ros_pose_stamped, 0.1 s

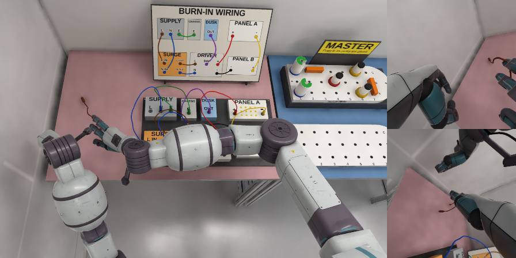R 684 264 145, 39 -22 -89, 70 70 13, 35, tips 72 128 91, 37 177 120, 6 189 126. L 687 487 152, -1 0 -100, -75 -66 0, 10, tips 25 -36 133, 26 -80 135, 9 -54 93. Base. Camera 216 198 1201, 38 -18 -91, -28 -96 7
right_pose: {position: {x: 0.6839, y: 0.2635, z: 0.1452}, orientation: {x: 0.388, y: 0.892, z: -0.026, w: 0.230}}
right_gripper: {position: 0.0349}
right_thumb: {thumb_x: 0.0719, thumb_y: 0.1281, thumb_z: 0.0915}
right_index: {index_x: 0.0375, index_y: 0.1773, index_z: 0.1198}
right_middle: {middle_x: 0.0061, middle_y: 0.1895, middle_z: 0.1258}
left_pose: {position: {x: 0.6871, y: 0.4871, z: 0.1517}, orientation: {x: 0.910, y: -0.414, z: -0.004, w: 0.000}}
left_gripper: {position: 0.0101}
left_thumb: {thumb_x: 0.0245, thumb_y: -0.0365, thumb_z: 0.1328}
left_index: {index_x: 0.0265, index_y: -0.0797, index_z: 0.1352}
left_middle: {middle_x: 0.0087, middle_y: -0.0541, middle_z: 0.0927}
base: {forward: 0.0000, left: 0.0000, turn_left: 0.000}

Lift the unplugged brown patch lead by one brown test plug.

right_pose: {position: {x: 0.6917, y: 0.2654, z: 0.1761}, orientation: {x: 0.341, y: 0.917, z: 0.001, w: 0.207}}
right_gripper: {position: 0.0351}
right_index: {index_x: 0.0379, index_y: 0.1778, index_z: 0.1193}
right_middle: {middle_x: 0.0063, middle_y: 0.1893, middle_z: 0.1254}
left_pose: {position: {x: 0.6615, y: 0.4940, z: 0.1280}, orientation: {x: 0.910, y: -0.413, z: -0.005, w: 0.001}}
left_thumb: {thumb_x: 0.0245, thumb_y: -0.0360, thumb_z: 0.1330}
left_index: {index_x: 0.0265, index_y: -0.0799, index_z: 0.1352}
left_middle: {middle_x: 0.0087, middle_y: -0.0542, middle_z: 0.0932}
base: {forward: 0.0001, left: -0.0001, turn_left: 0.000}
